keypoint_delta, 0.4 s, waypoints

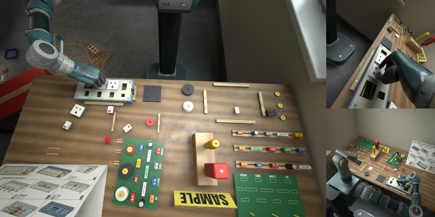R -289 601 333, -1 100 0, 100 1 -5, 6, tips 15 34 124, 15 65 125, 7 44 74, -10 40 66, -21 39 60. Base. Camera 667, 0 95 33, 100 -1 0

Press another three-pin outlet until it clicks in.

R500500500506501500495500500t500508500i501491500m500500500r500500500l500500500 B500500500
